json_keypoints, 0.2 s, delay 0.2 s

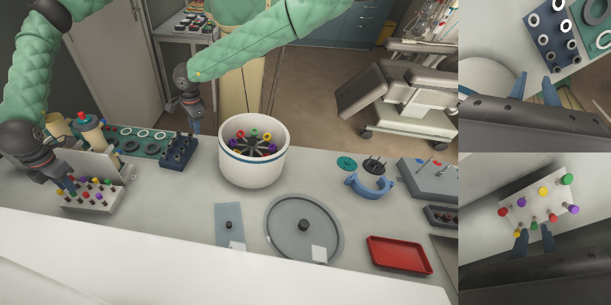R 718 -661 879, 0 1 -100, 40 92 1, 26. L 498 -269 907, 0 1 -100, -90 -43 0, 32. Base. Camera 1141 -199 1429, -69 7 -72, 9 100 1
{"right": {"points": [718.4, -662.4, 999.4, 709.0, -682.4, 879.2, 727.5, -640.1, 879.6]}, "left": {"points": [498.1, -269.8, 1027.0, 475.0, -280.1, 906.9, 521.4, -257.7, 907.1]}, "base": [0.0, 0.0, 0.000]}

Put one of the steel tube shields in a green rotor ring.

{"right": {"points": [718.5, -662.5, 999.3, 709.1, -682.5, 879.1, 727.5, -640.2, 879.5]}, "left": {"points": [481.5, -313.4, 975.6, 459.6, -326.0, 855.5, 504.0, -299.9, 855.7]}, "base": [0.0, -0.2, 0.000]}
